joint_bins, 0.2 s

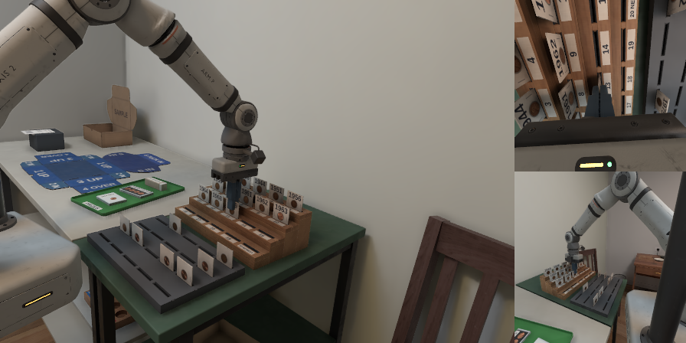R joints -71 38 92 0 50 86, 251 549 903, 0 -1 -100, -26 -97 1, 0. Torso joints 472. Base. Camera 733 -134 1238, -50 82 -28, 84 54 8

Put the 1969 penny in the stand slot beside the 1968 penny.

128 128 128 128 128 128 40 128 128 128 128
